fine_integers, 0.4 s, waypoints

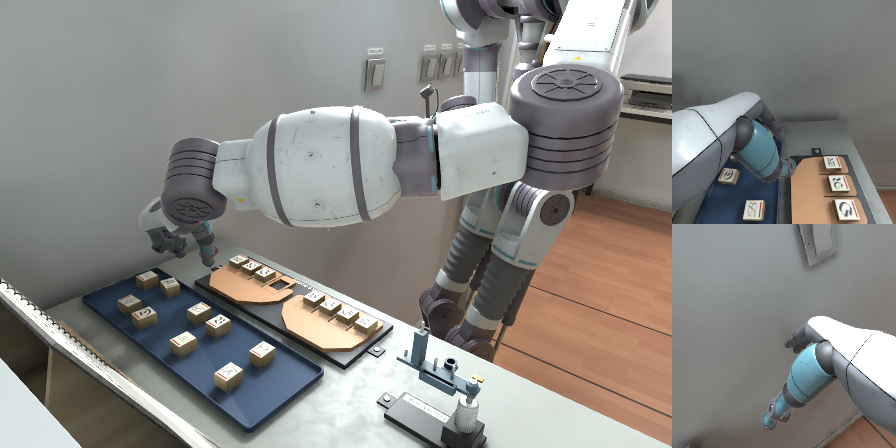R 335 -85 145, 82 -3 -58, -4 -100 0, 119, tips 21 -14 152, 30 130 154, 6 130 155. L 734 255 74, -26 -36 -90, -81 59 0, 22, tips 21 -29 153, 22 -87 155, 9 -54 92. Base. Camera 684 1030 474, -23 -88 -41, -97 23 4
33533,-8461,14520,27734,-519,14390,11900,2130,-1360,15190,2994,12960,15360,575,13027,15451,73356,25485,7401,12345,-24261,2907,2158,2146,-2876,15304,2226,-8720,15455,894,-5428,9225,0,0,0

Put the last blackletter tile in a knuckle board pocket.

33528,-8469,14507,27741,-515,14395,11900,2124,-1353,15192,2996,12954,15362,572,13022,15453,77005,25997,6795,6582,-27412,1101,2169,2150,-2884,15303,2184,-8715,15448,891,-5437,9244,3,-3,1
